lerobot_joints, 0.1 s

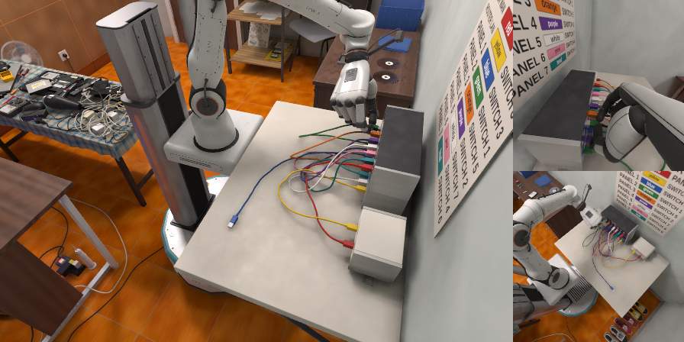R joints -25 7 112 -76 90 130, 583 26 119, 46 -14 -88, -23 -97 4, 0, tips 24 52 155, 27 81 157, 9 64 89, -14 61 79, -31 59 73. Torso joints 418. Base. Camera 557 -735 698, -29 62 -73, 93 37 -5
{"j1.pos": -25.0, "j2.pos": 6.9, "j3.pos": 111.7, "j4.pos": -75.5, "j5.pos": 90.1, "j6.pos": 130.0, "grip.pos": 0, "thumb_x.pos": 24.2, "thumb_y.pos": 51.9, "thumb_z.pos": 154.8, "index_x.pos": 26.9, "index_y.pos": 81.0, "index_z.pos": 156.9, "middle_x.pos": 9.2, "middle_y.pos": 63.6, "middle_z.pos": 88.8, "ring_x.pos": -14.2, "ring_y.pos": 60.5, "ring_z.pos": 79.5, "little_x.pos": -31.2, "little_y.pos": 59.3, "little_z.pos": 72.6, "t1.pos": 418.3, "forward.pos": 0.0, "left.pos": 0.0, "turn_left.pos": 0.0}

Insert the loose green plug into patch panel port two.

{"j1.pos": -24.9, "j2.pos": 7.2, "j3.pos": 111.5, "j4.pos": -75.8, "j5.pos": 89.6, "j6.pos": 130.5, "grip.pos": 0, "thumb_x.pos": 26.4, "thumb_y.pos": 65.0, "thumb_z.pos": 148.5, "index_x.pos": 28.6, "index_y.pos": 68.0, "index_z.pos": 150.0, "middle_x.pos": 9.3, "middle_y.pos": 63.7, "middle_z.pos": 88.8, "ring_x.pos": -14.3, "ring_y.pos": 60.2, "ring_z.pos": 79.5, "little_x.pos": -30.7, "little_y.pos": 59.2, "little_z.pos": 72.6, "t1.pos": 418.3, "forward.pos": 0.1, "left.pos": 0.0, "turn_left.pos": 0.0}
